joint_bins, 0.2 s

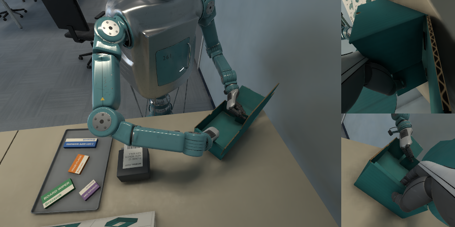R joints 59 38 -65 86 99 -58 -61, 482 -104 842, 2 16 -99, 0 99 16, 0, tips 16 45 119, 16 61 124, 7 45 61. L joints 7 31 -31 112 15 -22 -64, 504 140 842, 92 10 -37, -11 99 -1, 0, tips 15 -41 123, 17 -52 125, 7 -45 63. Torso joints 299. Base. Camera 622 -446 1464, -47 41 -78, 66 75 0

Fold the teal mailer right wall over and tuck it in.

129 128 127 129 126 128 131 0 128 128 128 128 128 128 128 128 128 128 128 128 128 128 128 128 1 128 128 128 128 128 128 128 128 128 128 128 128 128
